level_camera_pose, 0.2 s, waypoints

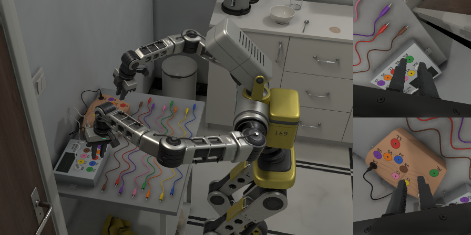R -228 1264 1613, -27 95 13, 56 27 -78, 21. L -280 1264 1255, -22 98 -2, -89 -21 -41, 21. Base. Camera 1436, 1 65 76, 100 -1 0
R443816653473595513556527422021 L430816564478598498411479459021 B500500500

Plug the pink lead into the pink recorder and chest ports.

R452816659483596522565527429021 L438816561482597486408479468021
